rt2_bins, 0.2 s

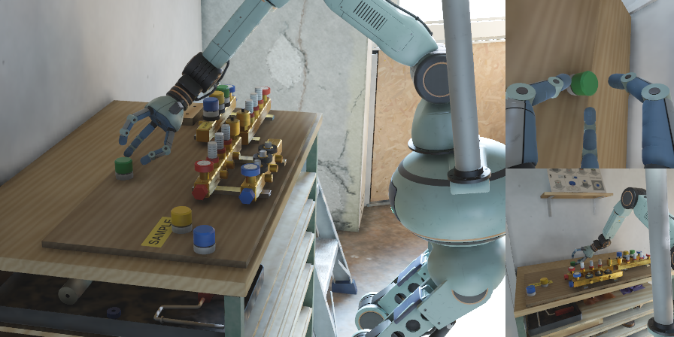R 628 231 73, 47 67 -57, 87 -27 41, 56, tips 0 -36 147, 31 18 147, -31 18 147. Base. Camera 3 1830 700, 20 -91 -37, -98 -21 0

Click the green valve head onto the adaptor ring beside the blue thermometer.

0 134 136 118 128 128 128 155 128 128 128 128 128 128 128 128 128 128 128 128
